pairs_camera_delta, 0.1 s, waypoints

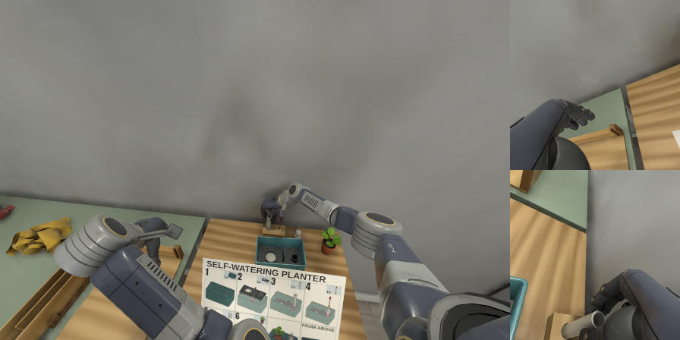R 66 227 867, 0 80 59, -87 -30 40, 15, tips 16 30 126, 21 61 126, 4 59 126, -10 40 66, -21 39 59. L -253 212 496, 0 80 59, 21 58 -79, 96, tips 15 12 123, 21 -106 124, 4 -106 125, -13 -107 122, -28 -104 102. Base. Camera 816, 0 -80 -60

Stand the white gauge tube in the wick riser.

R: position x=+0 y=-20 z=-15 rotation rx=-0.1 ry=+0.0 rz=-0.1 grip=-13 thumb thumb_x=-1 thumb_y=+9 thumb_z=-2 index index_x=+0 index_y=-6 index_z=-2 middle middle_x=+0 middle_y=-4 middle_z=-2 ring ring_x=+0 ring_y=+0 ring_z=+0 little little_x=+1 little_y=+0 little_z=+0 | L: position x=+0 y=+0 z=+0 rotation rx=+0.1 ry=+0.0 rz=+0.0 | base forward=+0 left=+0 turn_left=+0.0
